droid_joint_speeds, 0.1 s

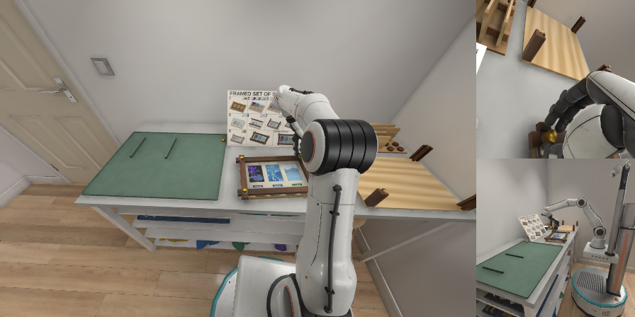R joints -7 29 78 -69 112 85, 638 -62 69, -1 -1 -100, -35 -94 1, 26, tips 21 43 177, 34 90 178, 10 90 178, -14 57 94, -30 55 84. Torso joints 340. Base. Camera 22 169 609, 70 10 -71, 15 -99 0

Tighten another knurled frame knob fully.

[0.00, -0.67, 0.95, 0.28, -1.63, -0.48, 0.81, 0.000, 0.000, 0.000, 0.000, 0.000, 0.000, 0.000, 0.000, 0.000, 0.000, 0.000, 0.000, 0.000, 0.000, 0.000, -0.001, 0.000, 0.000, 0.00]
